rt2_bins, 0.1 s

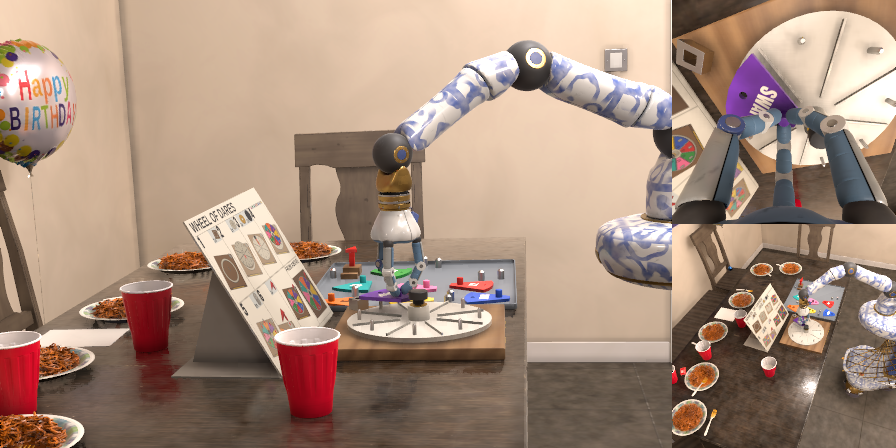R 607 226 846, 0 0 -100, -70 72 0, 7, tips 0 -12 145, 10 6 145, -10 6 146. Base. Camera 403 2193 1292, 16 -97 -16, -99 -15 -5

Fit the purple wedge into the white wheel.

0 128 128 128 128 128 128 236 128 128 128 128 128 128 128 128 128 128 128 128
